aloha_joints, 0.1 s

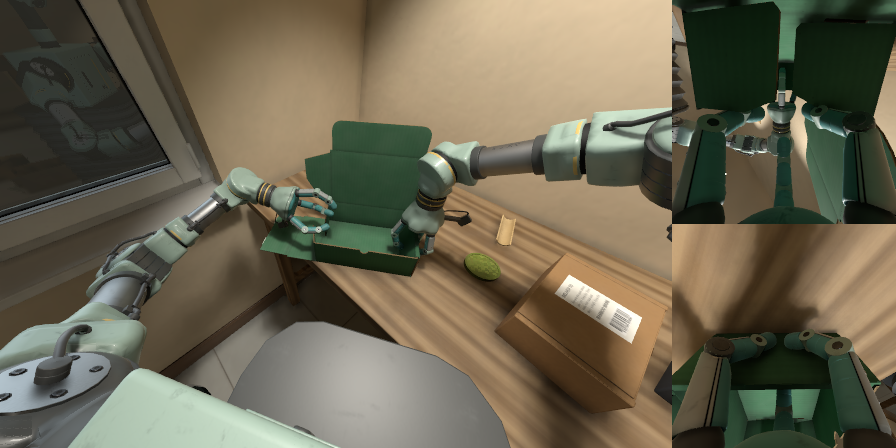R joints 112 11 -129 87 -81 70 65, 529 -59 32, -2 1 -100, -91 42 2, 22, tips 0 -19 143, 12 2 141, -23 13 145. L joints 43 49 -36 90 -74 79 31, 514 170 99, 8 -96 -25, 83 20 -52, 49, tips 0 31 146, 25 -20 146, -29 -17 146. Torso joints 256. Base. Camera 103 26 495, 68 20 -70, 29 -96 0
[0.749, 0.854, -0.627, 1.572, -1.299, 1.387, 0.541, 0.34, 0.000, 0.031, 0.146, 0.025, -0.020, 0.146, -0.029, -0.017, 0.146, 1.953, 0.198, -2.248, 1.516, -1.414, 1.219, 1.139, 0.16, 0.000, -0.019, 0.143, 0.012, 0.002, 0.141, -0.023, 0.013, 0.145, 0.256, 0.000, 0.000, 0.000]

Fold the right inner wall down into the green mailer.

[0.743, 0.849, -0.628, 1.565, -1.301, 1.382, 0.533, 0.37, 0.000, 0.034, 0.147, 0.029, -0.017, 0.147, -0.029, -0.017, 0.146, 1.964, 0.200, -2.250, 1.518, -1.414, 1.232, 1.133, 0.05, 0.000, -0.009, 0.138, 0.000, 0.000, 0.134, 0.003, -0.001, 0.132, 0.256, 0.000, 0.000, 0.000]
